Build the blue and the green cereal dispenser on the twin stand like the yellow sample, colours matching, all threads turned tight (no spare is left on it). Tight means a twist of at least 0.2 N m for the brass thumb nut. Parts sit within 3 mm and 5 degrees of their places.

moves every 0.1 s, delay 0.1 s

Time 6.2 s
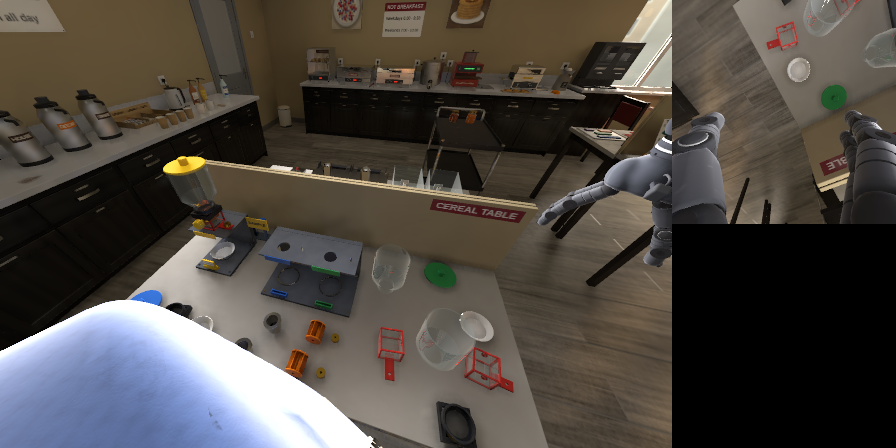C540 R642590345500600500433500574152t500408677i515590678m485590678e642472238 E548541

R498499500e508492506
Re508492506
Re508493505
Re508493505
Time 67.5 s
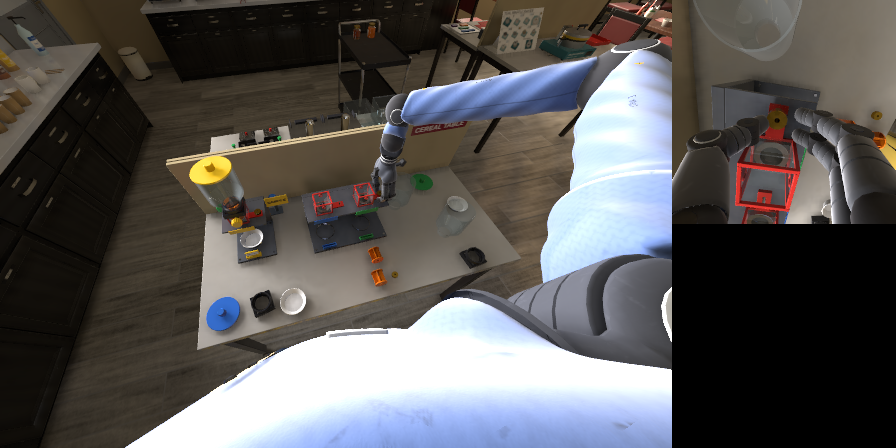C555 R547685414500600500536500407032t500468678i515523678m485522677e634554368 E485556

R512499516t500511497e500499501
R487498522t500501500m500501500e480498516
R466498512t500497501i500501500
R460498493m500501500
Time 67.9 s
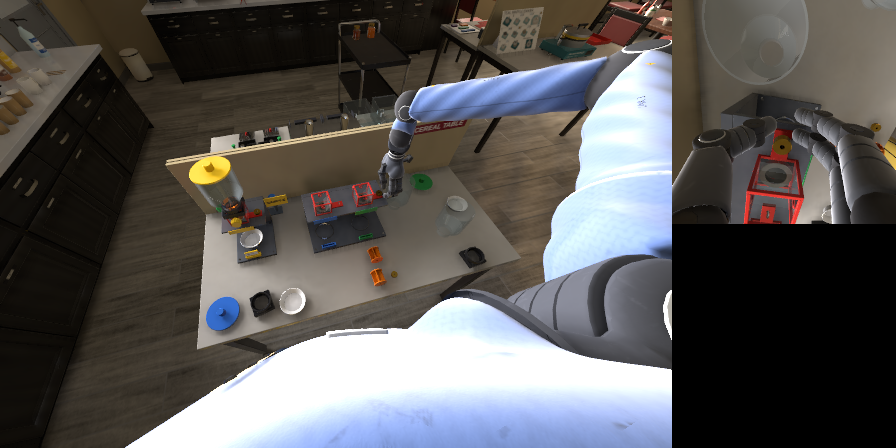C555 R551685421499600500536500407022t500479675i515523678m485523678e633553369 E485556

R473497477t500497501
R496498470m500490498
R514499482i500494499m500497500
R524499499i500498500m500499500
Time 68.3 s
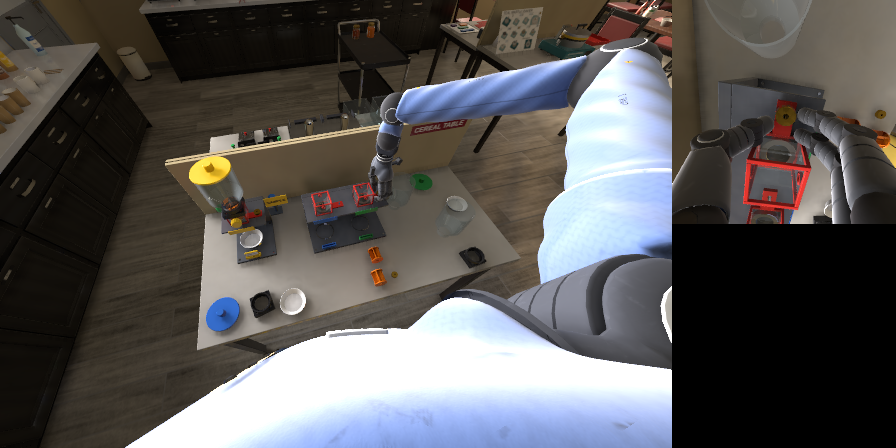C555 R543685414500600500536500407028t500475676i515526678m485524678e631554370 E485556

R531500507m500501500e516497489
R531500508t500508498m500501500
R511498516t500508498
R486497523t500502500
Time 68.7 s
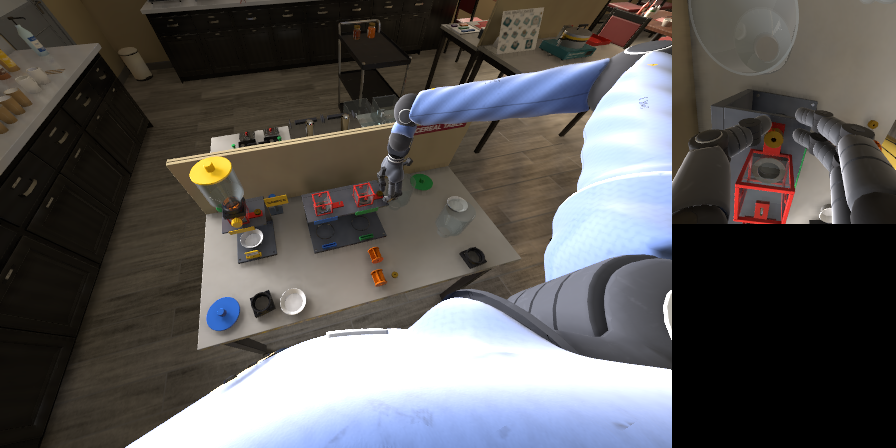C555 R554686417499600500536500407027t500474676i515524678m485524678e637554366 E485556

R466498511t500499500
R461499492
R474498476m500490498
R496498470m500490498e509501495
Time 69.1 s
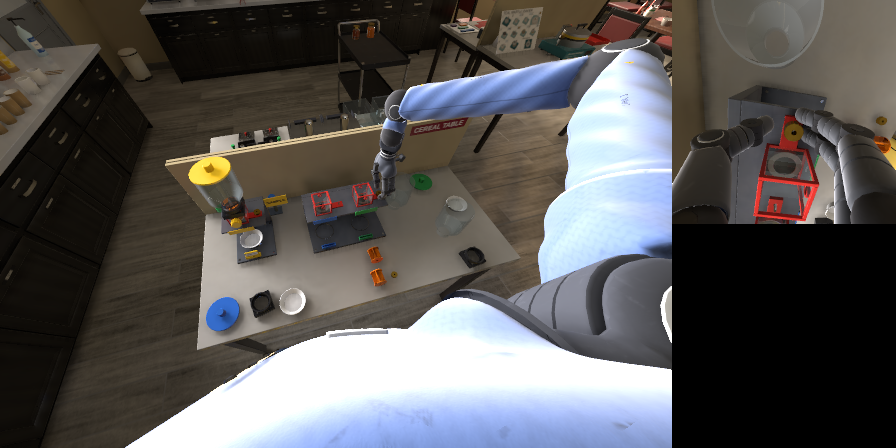C555 R544686420500600500537500407032t500475676i515526678m485532679e629554371 E485556

R514498482m500497500e517499489
R523498499m500499500e516501490
R531500507m500501500e518501489
R531500509t500508499m500501500
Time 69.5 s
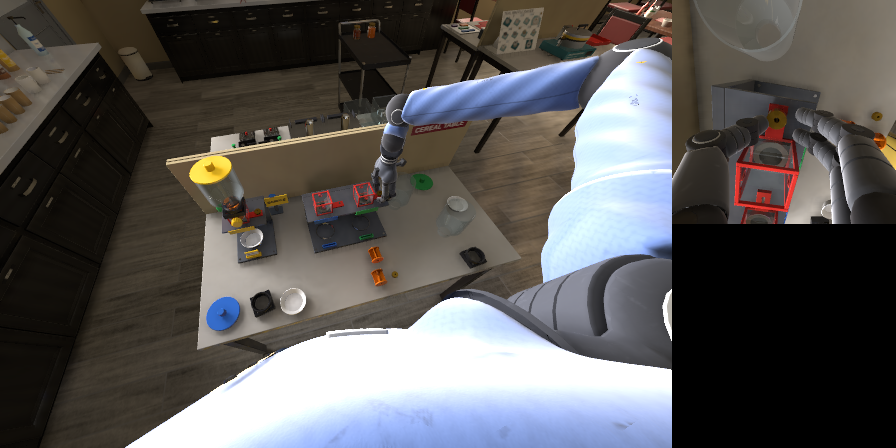C555 R548685415499600501536501407034t500468678i515524678m485523678e636553367 E485556

R512499516t500508499
R486497522t500502500
R466498511t500499500
R461498493
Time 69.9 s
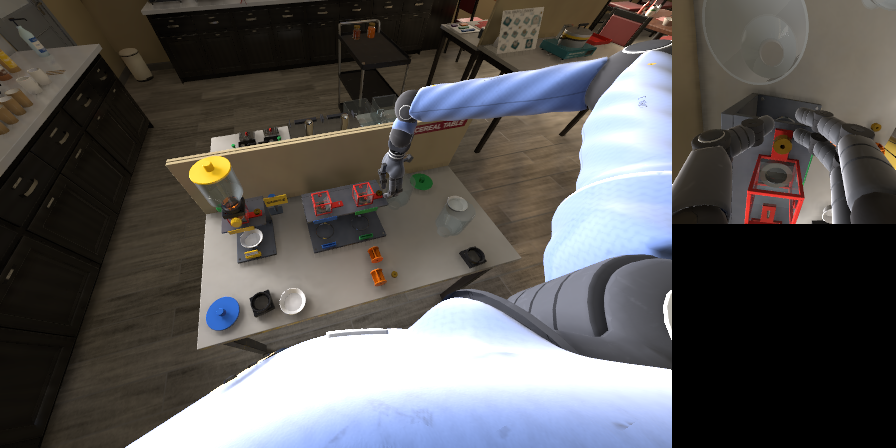C555 R551685421499600500536500407026t500476676i515524678m485524678e633553368 E485556

R474498477m500490498e492500506
R495499470m500489498
R513499481m500497499
R524499498
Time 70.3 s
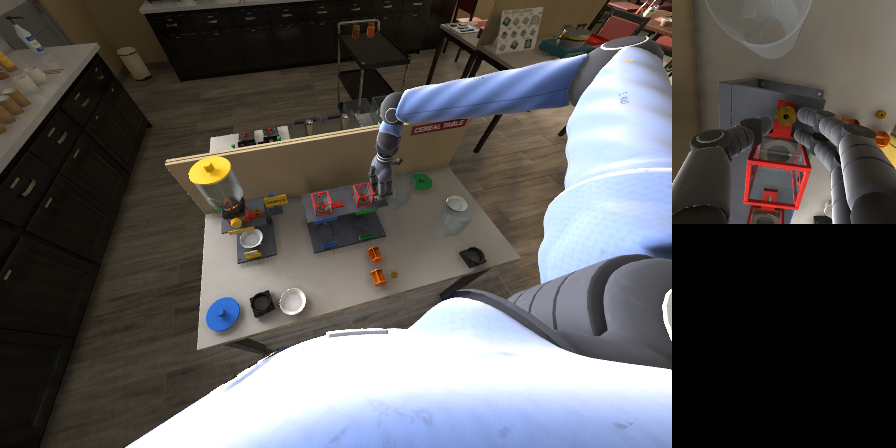C555 R543685414500600500536500407029t500474677i515526678m485524678e631553370 E485556

R531499507m500501500
R531500509t500508499
R511499516t500508499
R486498522t500502500
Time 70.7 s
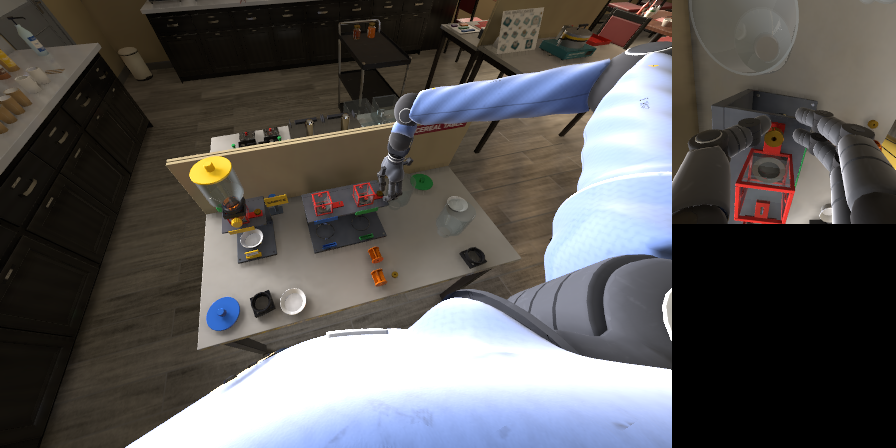C555 R554685417499600500536500407028t500474677i515524678m485524678e637554366 E485556

R466498511t500499500e471499521
R461499492
R474498477
R496498470m500490498
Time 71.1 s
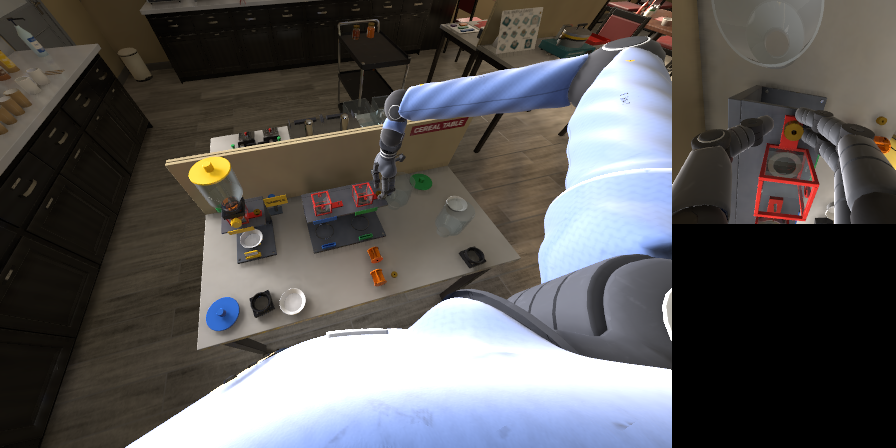C555 R544686420500600500537500407032t500474677i515526679m485532679e628554372 E485556

R514498482m500497500
R523499499
R531500507t500505499m500501501
R530500508t500508498m500501500
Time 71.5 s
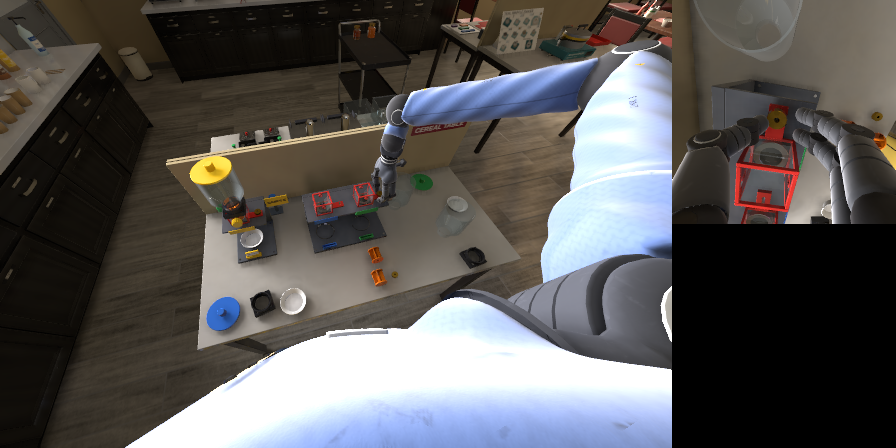C555 R547685414499600501536501407034t500468678i515525678m485524678e634554368 E485556

R511499516t500507498e498498502
R486497523t500501500
R467497512t500499500
R462499492
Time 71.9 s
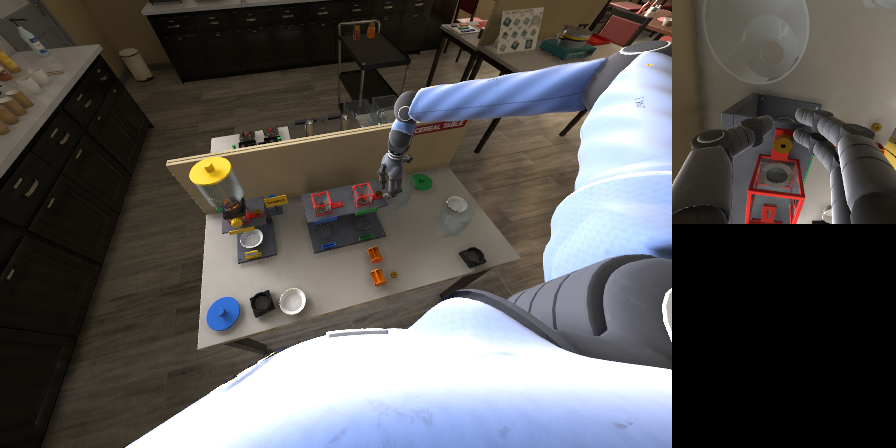C555 R550686421499600500536500407027t500475676i515524678m485525678e633554369 E485556

R474498476m500490498
R495498470m500489498
R513498482m500497499
R523498499e516498490
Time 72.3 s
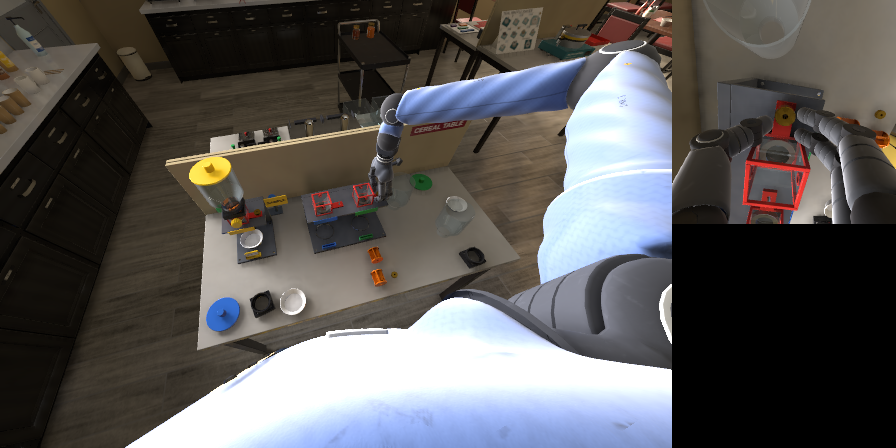C555 R543686414500600500536500407029t500474676i515525678m485525678e631555370 E485556

R531500507m500501500
R531500508t500508499
R511498516t500508499
R486497523t500502500
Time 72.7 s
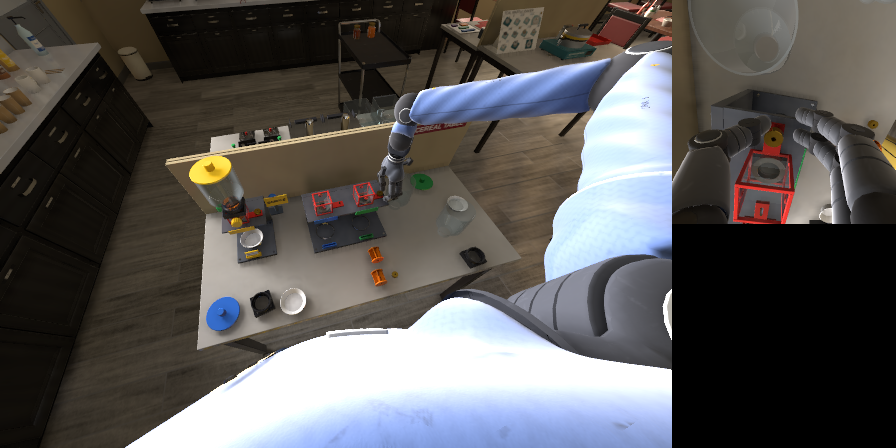C555 R553685416499600500536500407029t500473677i515524678m485524678e638553365 E485556

R466498512t500499500
R462499492e476501517
R474499476m500490498
R495498470m500489498
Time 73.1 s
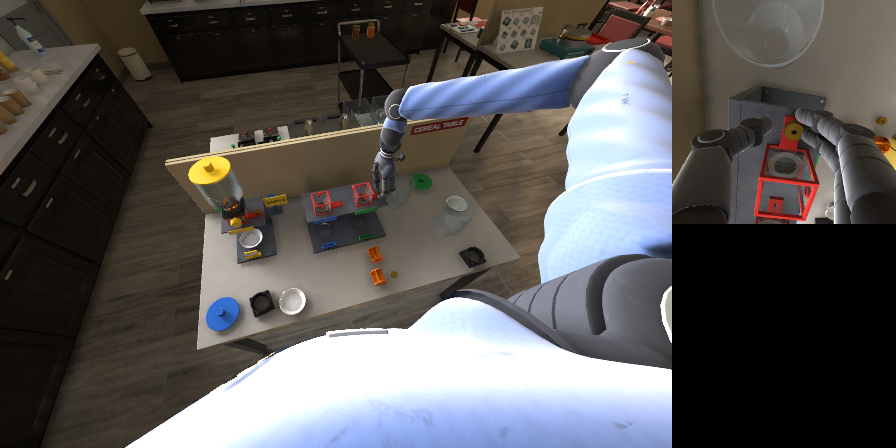C555 R544685420500600499537500407032t500474677i515526679m485532679e629554371 E485556

R514499481m500497500
R524498499
R531500507m500501500
R530500509t500508498m500501500
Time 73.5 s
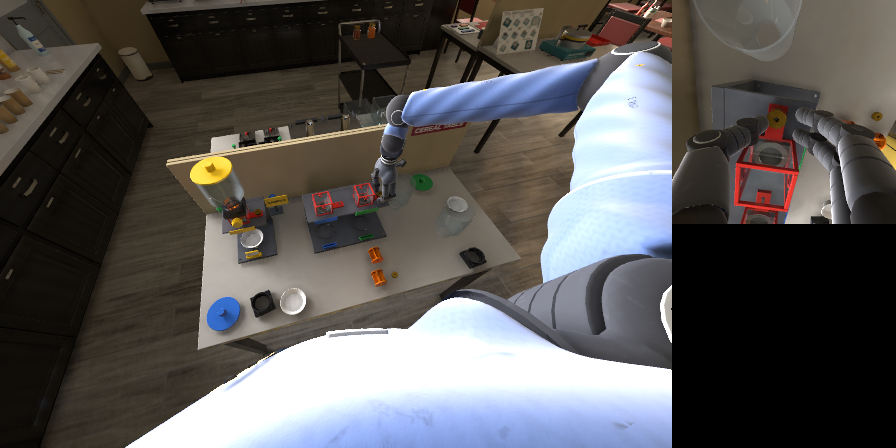C555 R548685415499600501536501407034t500468678i515524678m485524678e636555366 E485556

R511499516t500508498e498498502
R486497523t500502499
R466498511
R461499494t500498501
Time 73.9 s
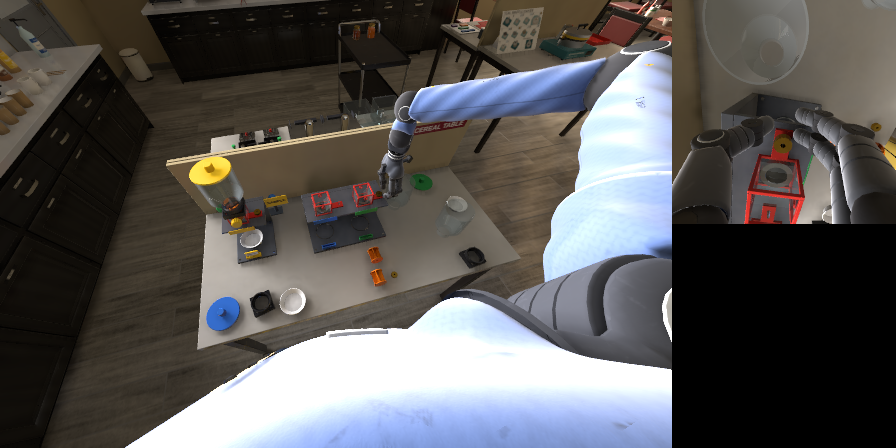C555 R551686421499600500536500407026t500476676i515524678m485524678e633554368 E485556

R471498491m500489498
Rm500489497
R495498499i500490498m500497499
Ri500487497
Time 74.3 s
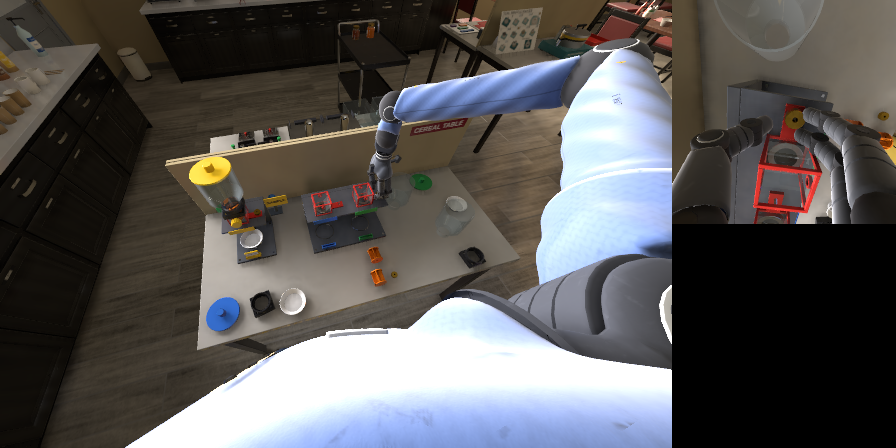C555 R542686419500600500537500407033t500474677i515534680m485524678e627555373 E485556

Ri500485497m500501501
R498498493i500484496
R502498479i500482495
R509498478i500482495
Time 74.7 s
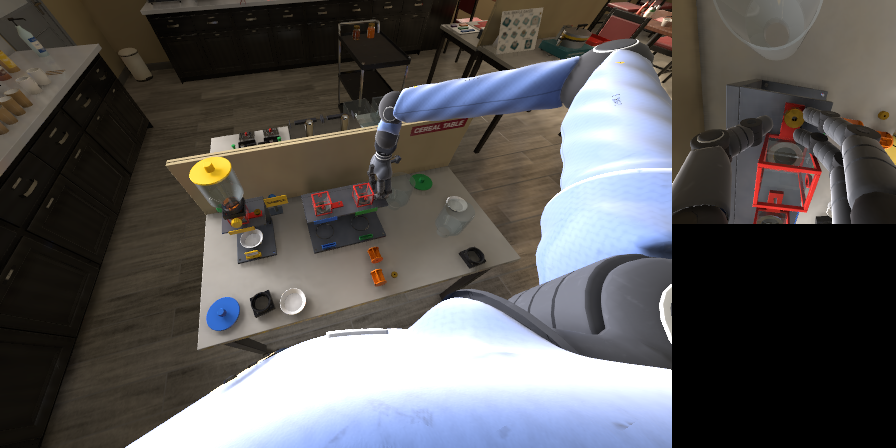C555 R541686418500600500536500407032t500474677i515532680m485524678e628555372 E485556

R519498492i500492498e517499489
R526498504i500504502e516498489
R533499507t500506498i500508503e518500488
R523499511t500507498e509499494
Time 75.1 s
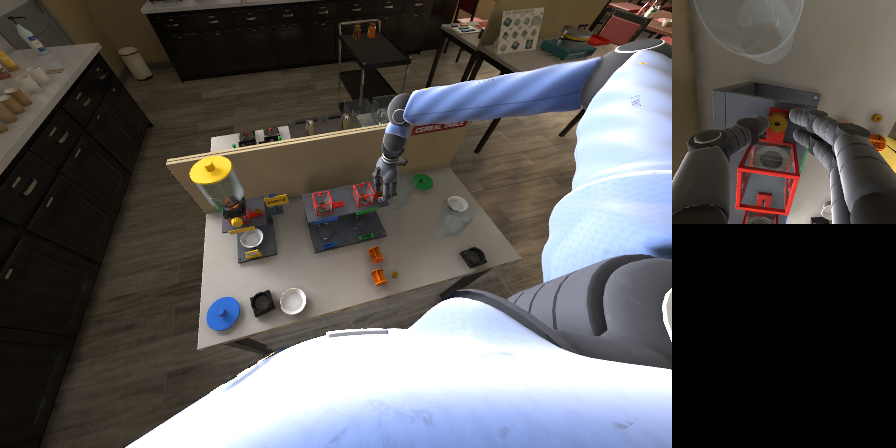C555 R550685415499600500536501407030t500469678i515519677m485524678e637554366 E485556

R500499521i500504501
R475498519t500501500
R460498502t500499500
R465498483
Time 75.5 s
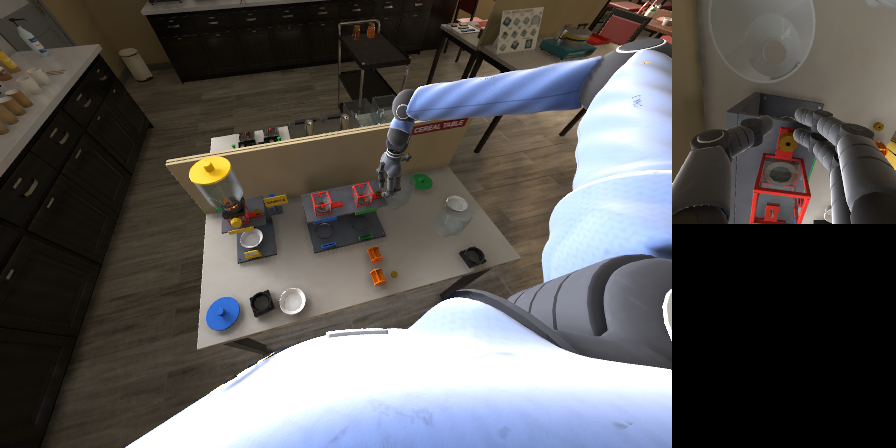C555 R549685422499600500536500407029t500475676i515524678m485529679e632554369 E485556

R485498471m500487497
R505498474
R520499491i500497499m500499499
R527499504m500501500e516498489
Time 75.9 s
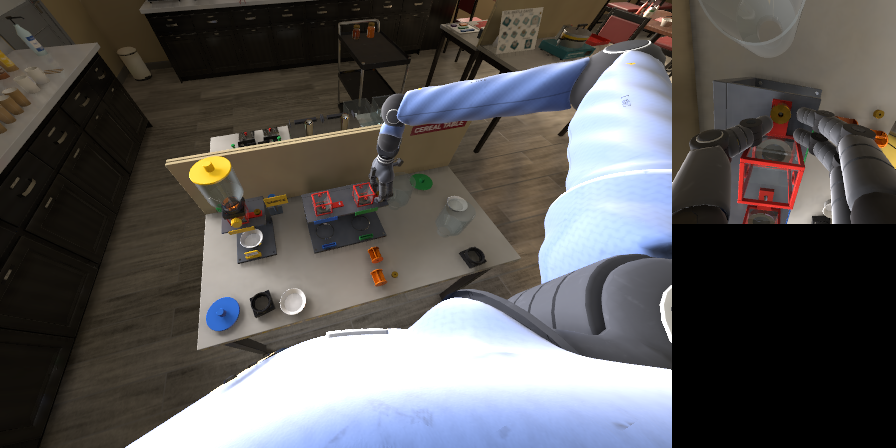C555 R543685413500600501536501407030t500472677i515525678m485524678e632555369 E485556

R533500507t500506499e517496488
R522500512t500508499e508499496
R499498522
R475498518t500501500
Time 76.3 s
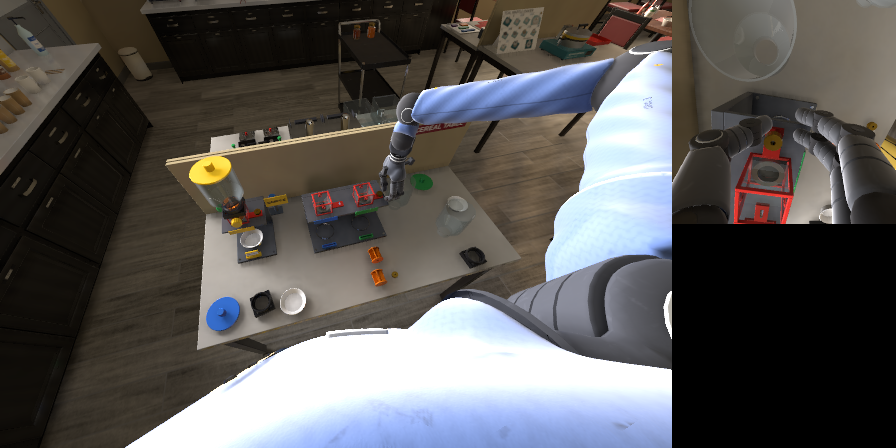C555 R554685417499600500536500407028t500474677i515524678m485524678e637553365 E485556

R461498501t500499500
R465498483
R484498471m500487498
R504498474m500494499
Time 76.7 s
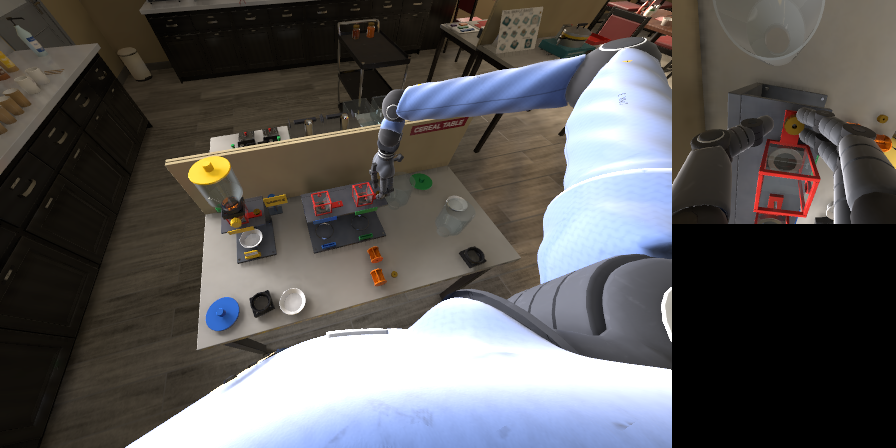C555 R543685419500600500537500407032t500475677i515528679m485529679e629554371 E485556

R520499490m500498500e517499489
R528499504m500501500
R534501508m500501500
R523501512t500507498
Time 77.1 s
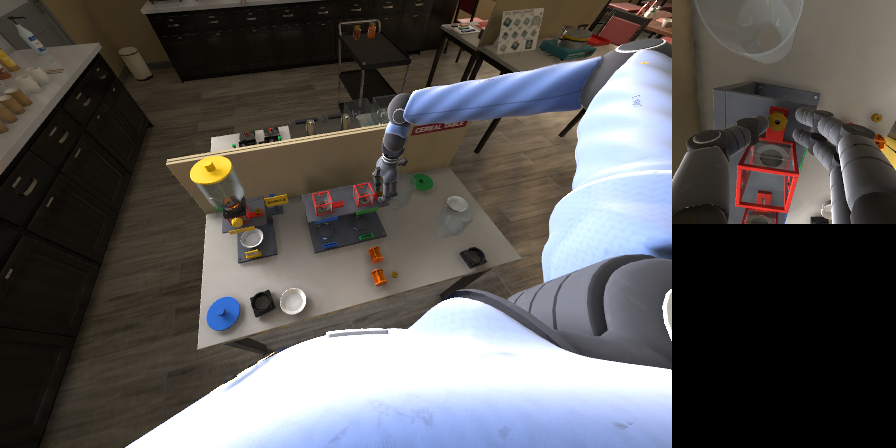C555 R548684415499600501537501407033t500469678i515524678m485524678e635553368 E485556

R499499521t500503499
R475497518
R460498501t500499500e471500521
R464498483e483501512
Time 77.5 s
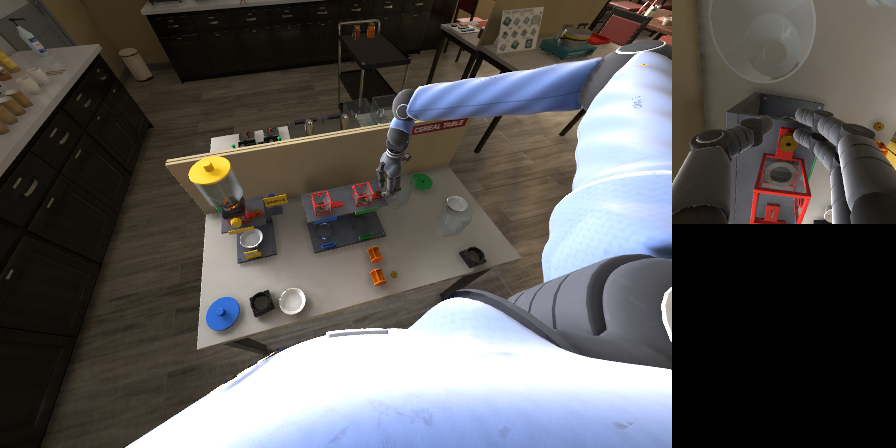C555 R550685422499600500536500407029t500475676i515524678m485528679e632554369 E485556

R484497471m500487497e502502499
R504498474m500494499
R520498491m500499500
R527500504
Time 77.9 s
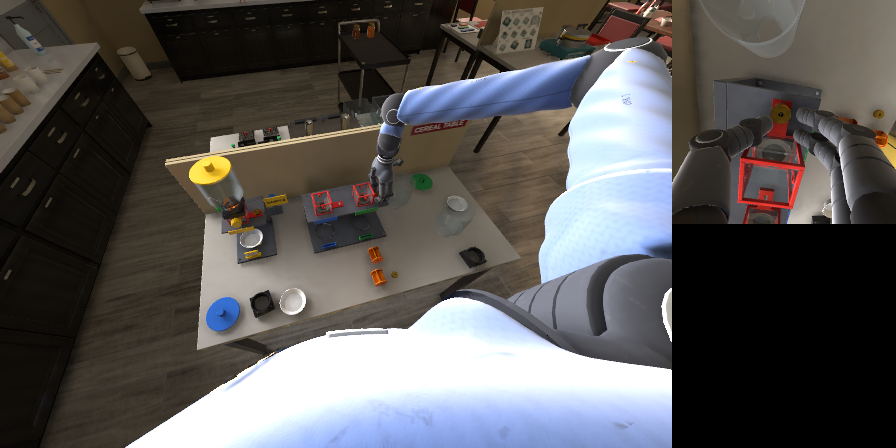C555 R543685413500600501536501407029t500473676i515525678m485524678e632554370 E485556

R534501507t500505499
R523501511t500507499
R499499522t500504500
R475498518t500501500
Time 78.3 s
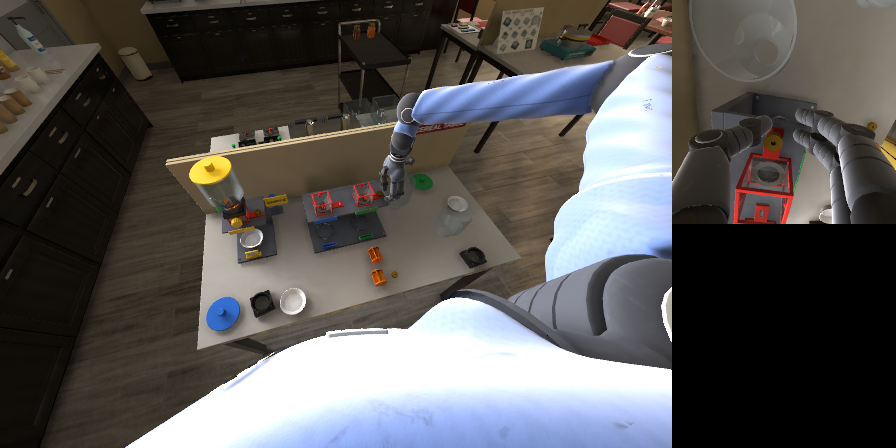C555 R554685417499600500536500407028t500474676i515524678m485524678e638554365 E485556

R460498501t500499500e471499521
R465498488501497500500e481499514
R485497486501492500500m500488497
R501498488500487501500m500491498
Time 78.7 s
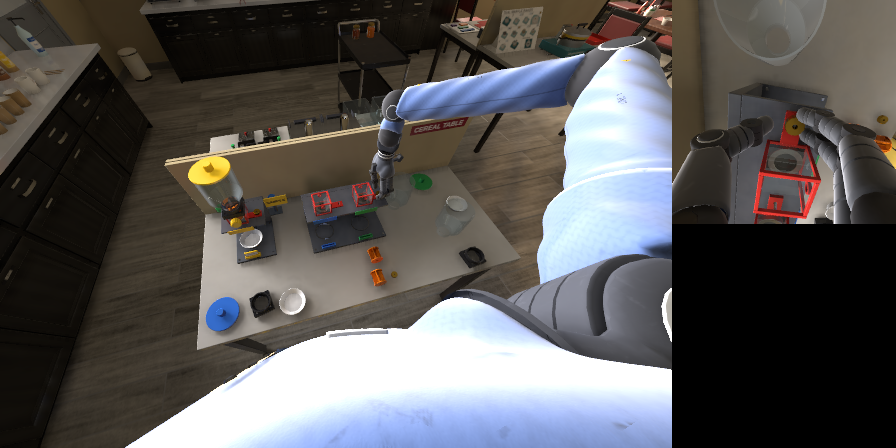C555 R543685419500600500538500408033t500474676i515529679m485530679e628554372 E485556

R506499494500484501500i500494499m500498500
R505500498500482500500
R501500499500481500500i500499500
R499500499500485500500m500501500
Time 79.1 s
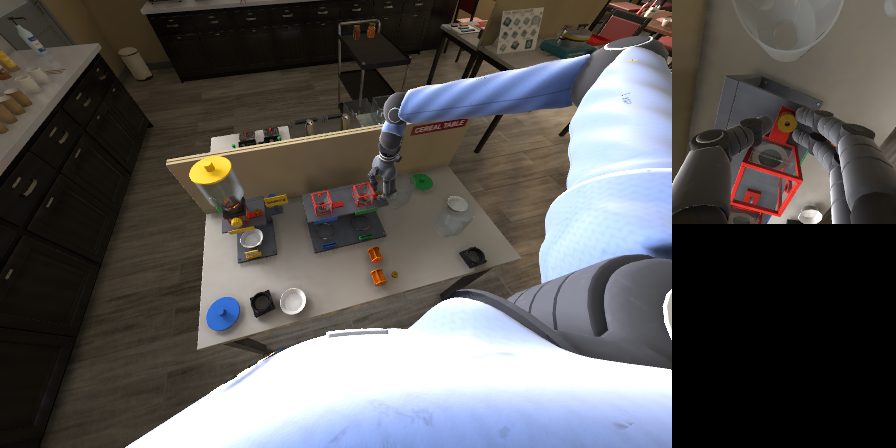C555 R544686417500600500558500419027t500474676i515524678m485523678e630553371 E485556

Ri500501500
hold
hold
hold
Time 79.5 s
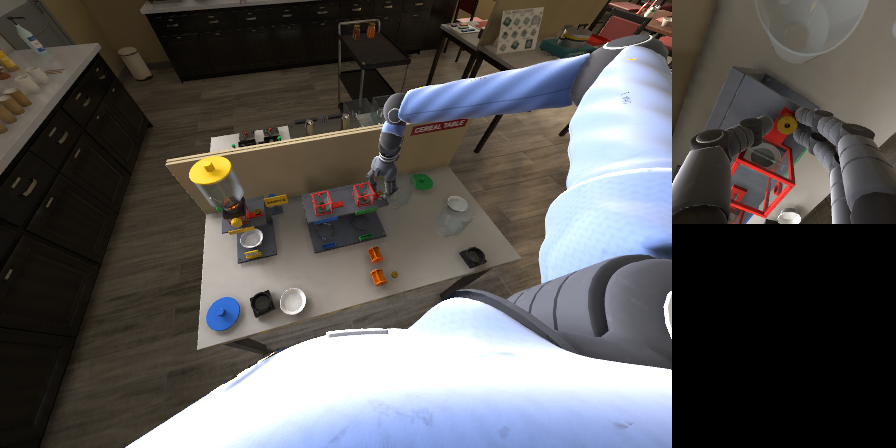C555 R545686417500600500568500427028t500474676i515524678m485524678e630553371 E485556

Rt500503500i500496500m500496500
Rt500504500i500495500m500495500
Rt500504500i500495500m500495500
Rt500504500i500495500m500495500
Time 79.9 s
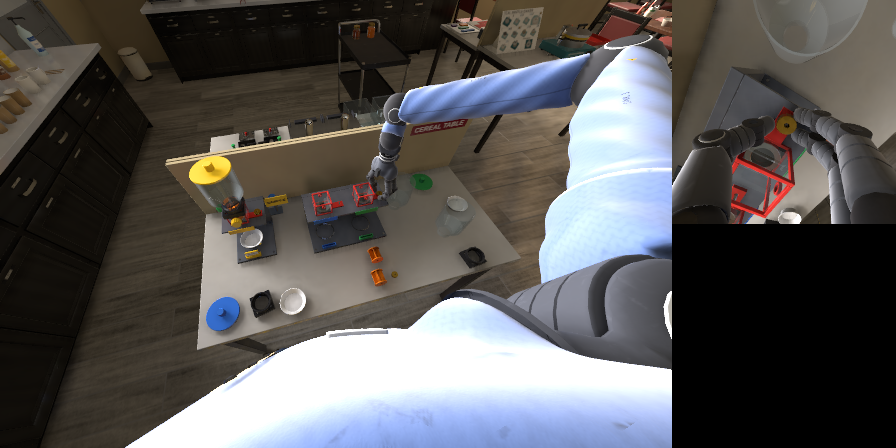C555 R545686417500600500568500427022t500477676i515522678m485521678e630553371 E485556

Rt500504501i500499500m500499500
Rt500501501
Rt500509496i500491497m500492497
Rt500518491i500483493m500483493
Rt500518491i500482493
R498498498501505500500t500519492i500482493m500483494
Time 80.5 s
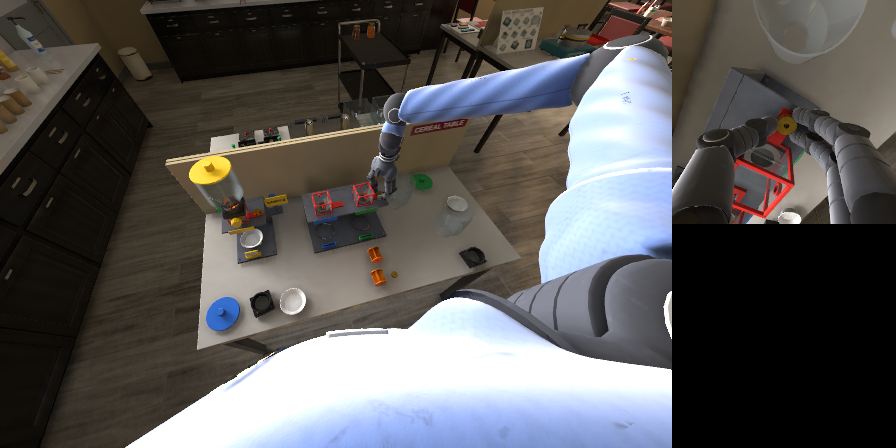C555 R545686417500600500568500427016t500481676i515520678m485518678e630553371 E485556

R498498498501511500500t500521490i500480492m500482493
R498498497500515500500t500524489i500480492m500479492
R497497497500517500500t500525487i500479491m500479491e500503500
R497497497500518500500m500481492
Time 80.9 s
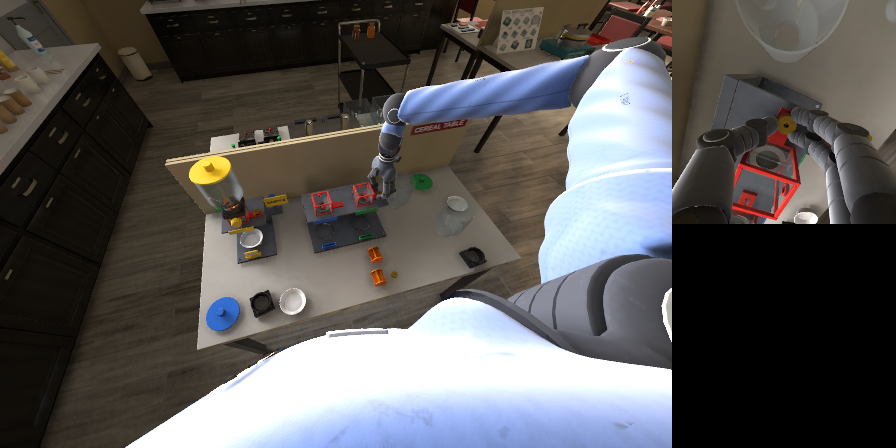C555 R544686417500600500556500417013t500481676i515518678m485516677e630554371 E485556

R498497498500518501500
R498497498500518501500
R498497498500518500500
R498497498500518500500e499503501
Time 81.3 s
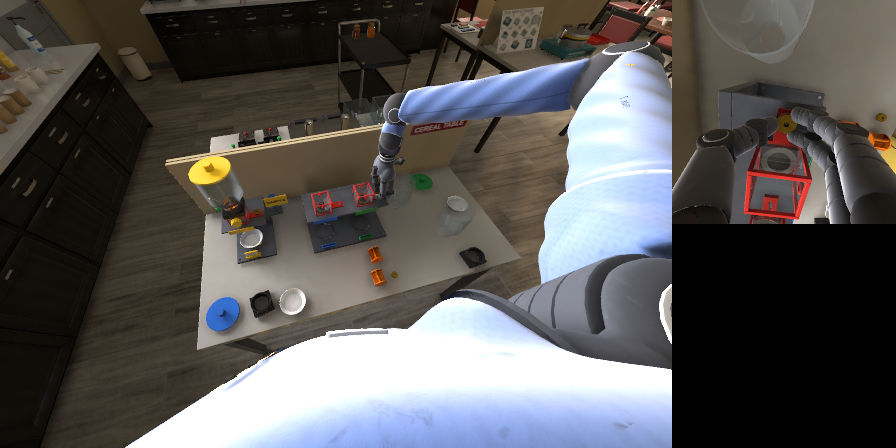C555 R544686417500600500533500406013t500481675i515518677m485515677e630555370 E485556

R498497498500518500500
R498497498500516500500
R498497499500513500500
R498497498501508501500
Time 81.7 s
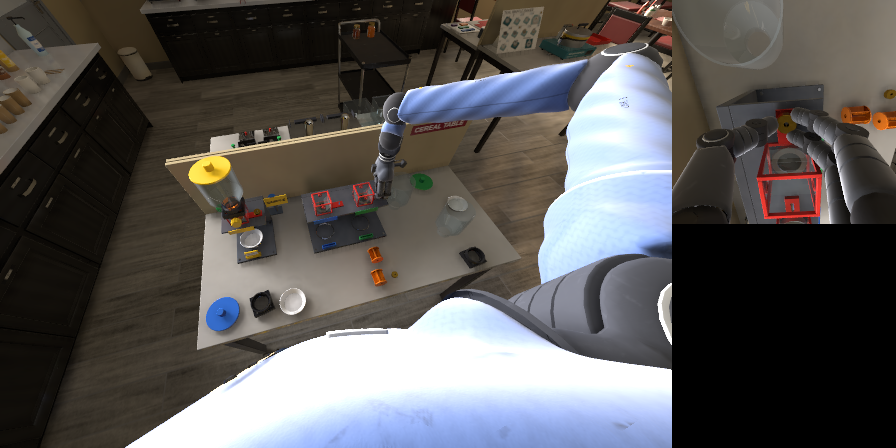C555 R544686417500600499511499401013t500481675i515518677m485515677e630556370 E485556

hold
R498497498500502500500
hold
hold
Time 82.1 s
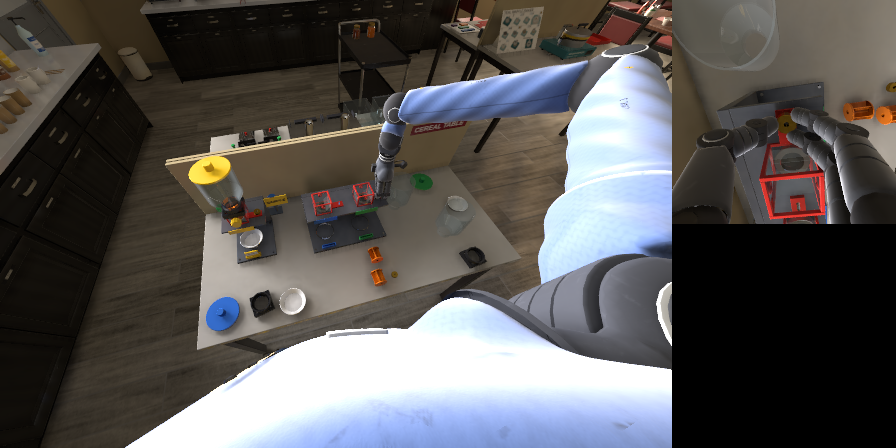C555 R544686417500600500506500400013t500481675i515518677m485515677e631556370 E485556

R499497498t500519491i500484494m500488495
R500497498t500507497i500494498m500496498
R501496498t500499500i500501500m500501500
R501496499500500500500t500498500i500502500m500502500
R501497499500495500500t500498500i500504500m500503500
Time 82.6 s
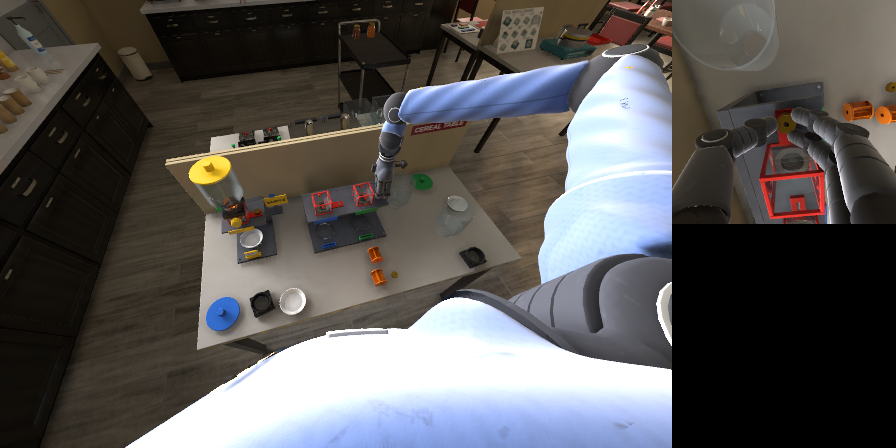C555 R545686417500600500506500400015t500480676i515519678m485516677e631556370 E485556

R500498499501490500500t500497500i500503500m500503500
R500499499501486500500i500503500
R500499499500484500500t500499500m500502500e498498502
R499499499500483500500i500501500
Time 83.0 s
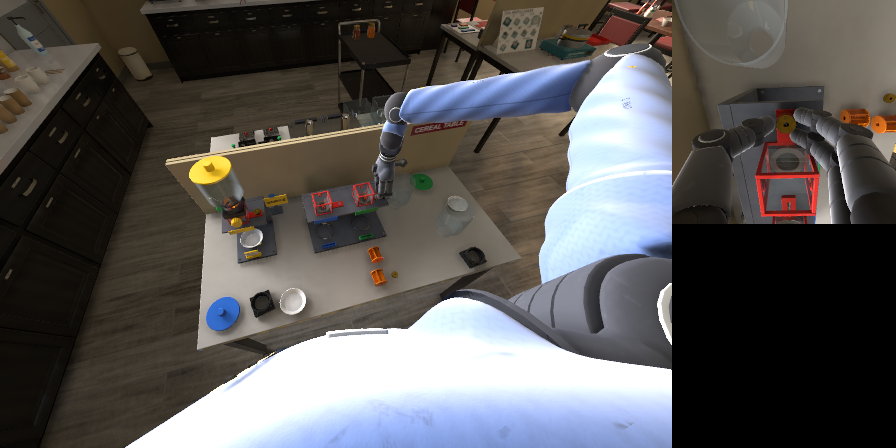C555 R545686417500600500519500402022t500476676i515523678m485520677e632556370 E485556

R498498499500483500500
R499498498500483500500m500500499
R499499498500483500500
R499499498500483500500m500499500
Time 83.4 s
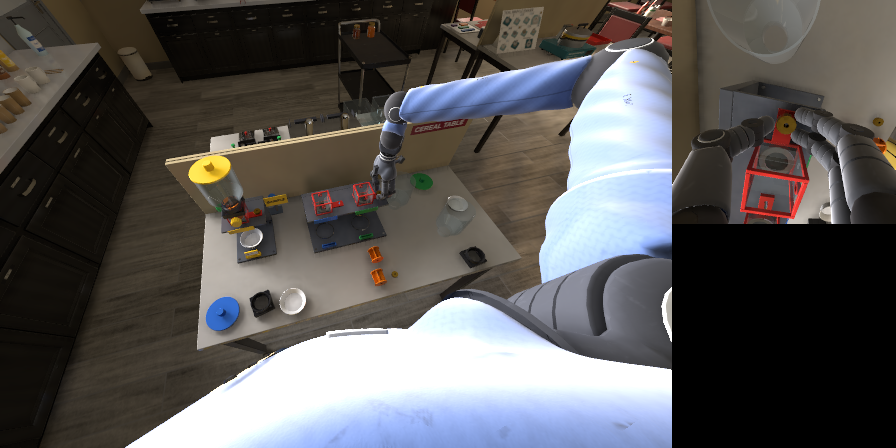C555 R545685417500600500546500411024t500476676i515524678m485521677e631554370 E485556

R499499498500483500500m500501501e498496502
R499498499500485500500t500499500m500503501
R498498499501488500500
R499499498501493500500i500501500
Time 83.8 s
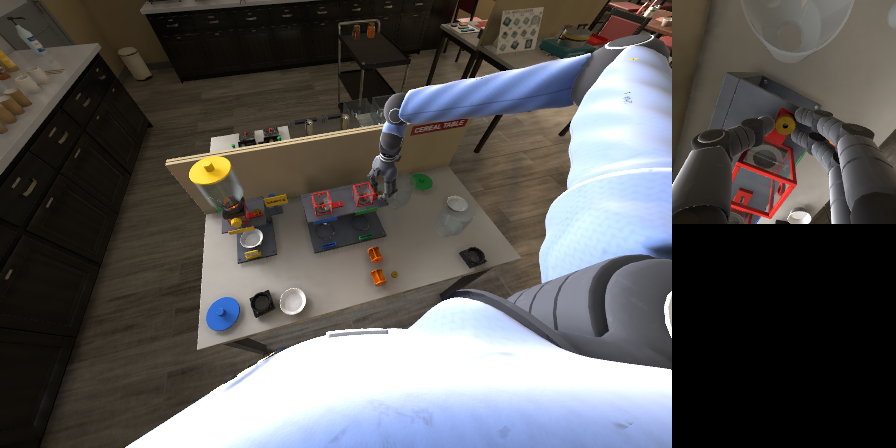C555 R545686417500600500564500423024t500476676i515524678m485521677e630553371 E485556

Rt500499500m500502500
R499498499
hold
R499498499
hold
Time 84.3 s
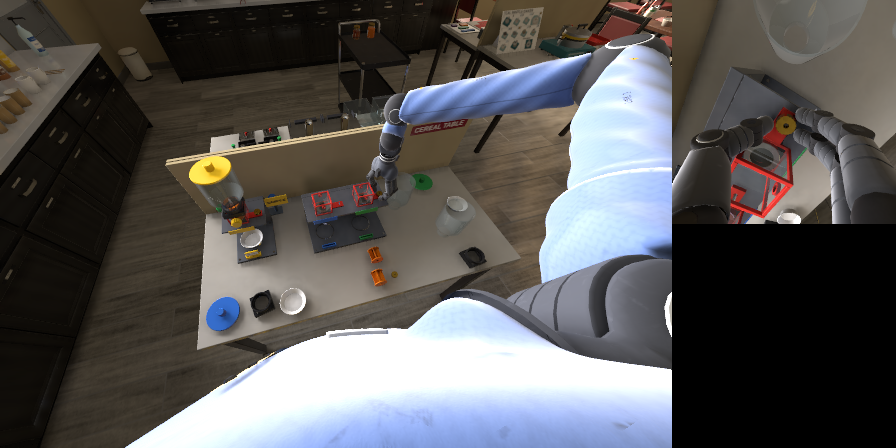C555 R545686417500600500568501427027t500475676i515524678m485524678e630553371 E485556

Rt500504500i500495500m500496500
hold
Ri500495500
Rt500504500i500495500m500496500
Ri500495500m500496500
Rt500499501i500500499
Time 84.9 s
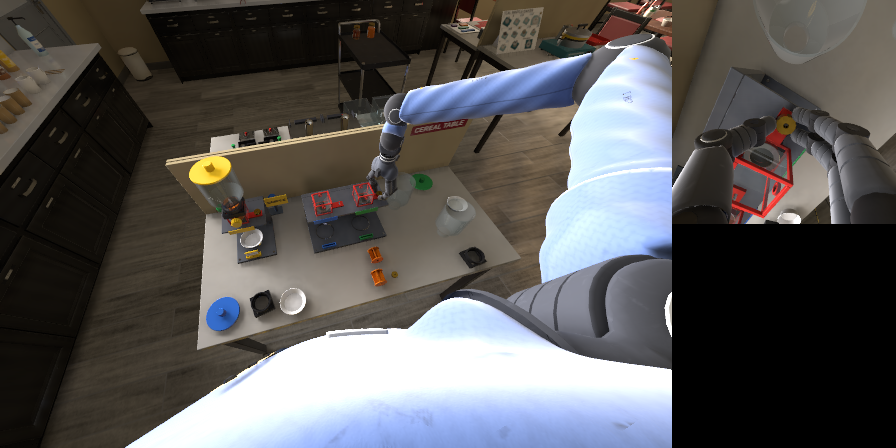C555 R545686417500600500568501427019t500478677i515519678m485520678e630552371 E485556

Rt500505498i500495498m500497499
Rt500516494i500487495m500489496
Rt500520491i500484494m500486494
hold
R499498498500503500500t500519492i500484494m500486495
R498498498500509500500
R497498498500515500500
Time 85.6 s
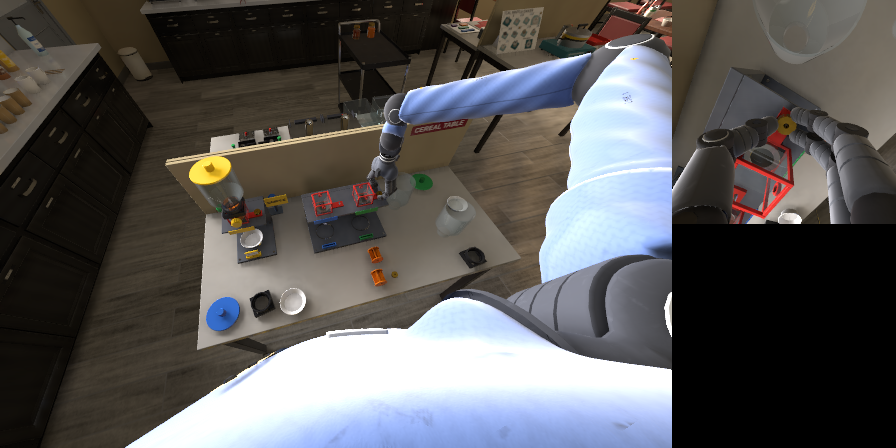C555 R545686417500600500567500426015t500481676i515518678m485518677e630553370 E485556

R497498497500518500500t500521490i500482493m500484494
R496498497500519500500t500524489i500480492m500483493
R497498498500519500500t500526487i500478491m500481492
R497498498500518500500
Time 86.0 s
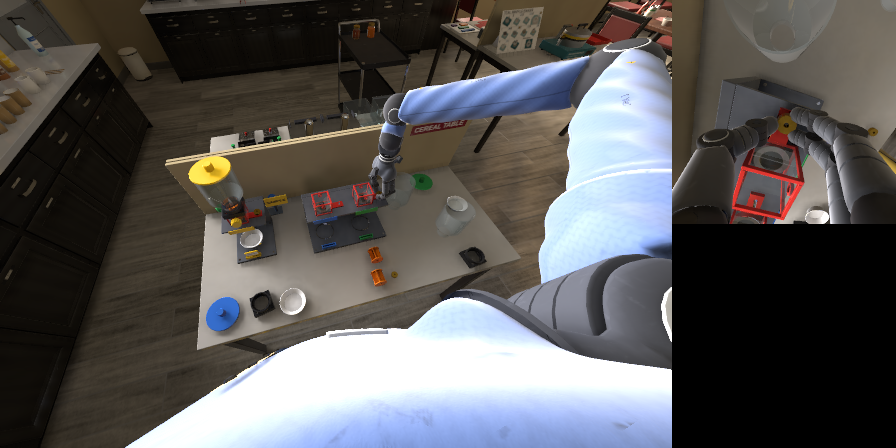C555 R544686417500600500548500412014t500481676i515518678m485517677e630554370 E485556

R497498498500516500500
R496498498500512501500e499500501
Re499500501
hold
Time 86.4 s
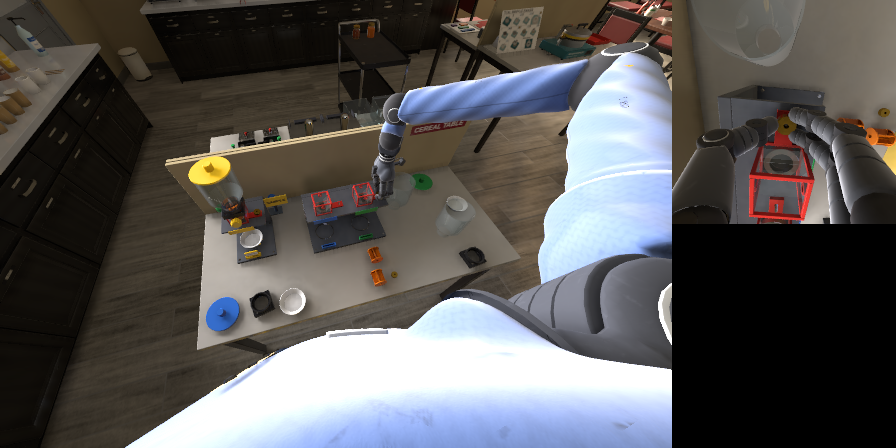C555 R544686417500600500528500404013t500481676i515515677m485518677e630555370 E485556

R495498497500501500500
hold
R495498498500503500500
R495498498500507501500
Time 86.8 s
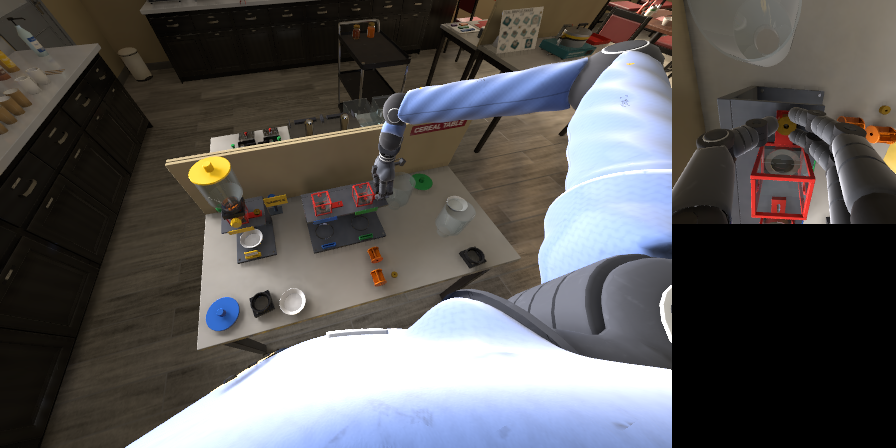C555 R544686417500600500527500404013t500481676i515515677m485518677e630555370 E485556

R495498498500510501500i500482492
R495497498500511501500
R494497498500511500500
R494498498501511500500
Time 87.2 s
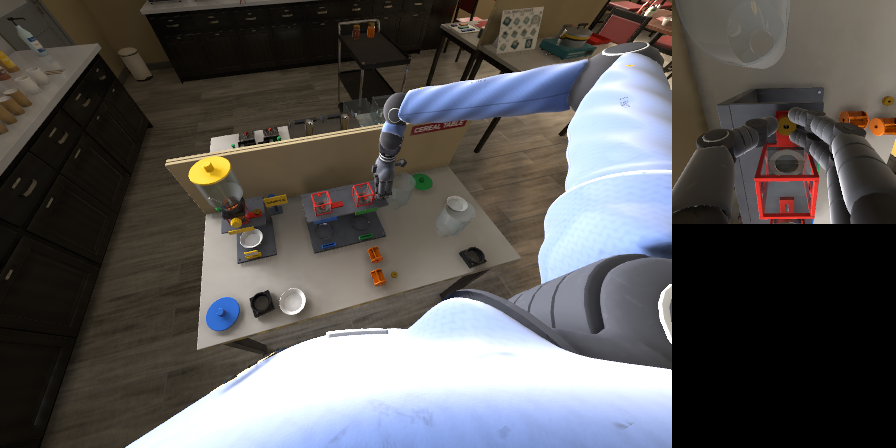C555 R545686417500600500516500401013t500481676i515515677m485518677e630555370 E485556

R494498498501508501500i500481491
R494497498500505501500
hold
hold
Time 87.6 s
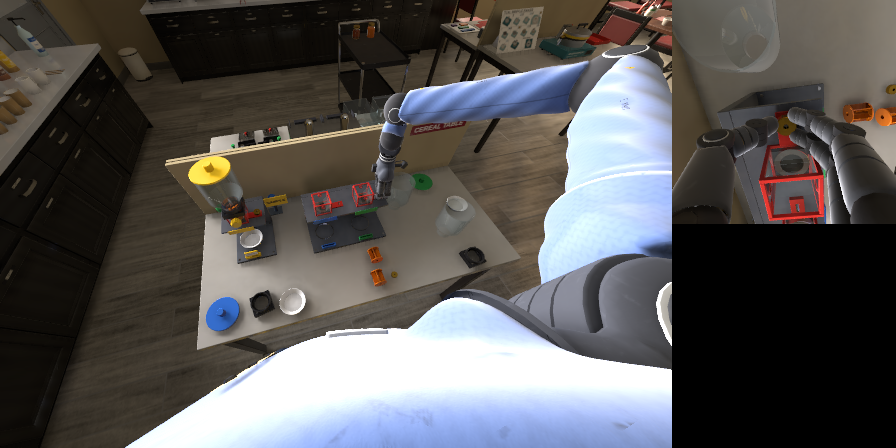C555 R545686417500600500507500400013t500481676i515514677m485519677e630556370 E485556

R495497498t500520491i500486494m500484494
R496497498t500507497i500495498m500494498
R497497498t500499500i500501500m500501500
R497497499500500500500t500498500i500502500m500502500
